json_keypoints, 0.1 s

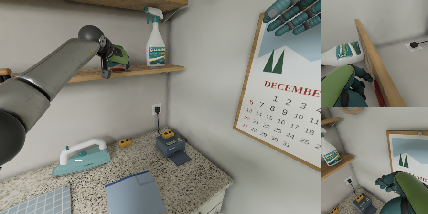R 349 -256 649, 56 48 -67, 67 -74 3, 96, tips 15 -12 123, 21 106 124, 4 106 125, -13 107 122, -28 104 102. L 826 10 513, 82 27 -50, -31 95 0, 60, tips 13 4 124, 14 -99 125, 6 -44 65, -10 -42 58, -22 -41 52. Camera 140 -22 607, 89 -22 -40, -24 -97 0
{"right": {"points": [281.0, -314.2, 729.4, 309.5, -213.3, 647.2, 387.6, -299.0, 651.0], "thumb": [14.9, -12.0, 123.1], "index": [21.1, 105.6, 124.2], "middle": [3.9, 106.3, 125.3], "ring": [-12.6, 106.7, 121.6], "little": [-28.2, 104.3, 102.2]}, "left": {"points": [727.9, -21.9, 573.0, 813.9, 48.3, 512.4, 839.0, -27.9, 512.8], "thumb": [12.7, 3.6, 123.9], "index": [14.0, -98.6, 125.0], "middle": [6.3, -44.4, 65.0], "ring": [-9.7, -41.7, 57.8], "little": [-21.5, -41.3, 52.4]}}

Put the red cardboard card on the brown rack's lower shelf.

{"right": {"points": [280.6, -314.4, 729.5, 309.2, -213.4, 647.3, 387.3, -299.1, 651.1]}, "left": {"points": [716.0, -25.7, 589.1, 800.3, 47.6, 527.1, 827.6, -35.5, 527.8], "thumb": [14.5, 10.0, 123.8], "index": [14.8, -103.2, 124.9], "middle": [6.3, -44.7, 70.3], "ring": [-9.7, -40.7, 60.8], "little": [-21.5, -39.3, 57.4]}}
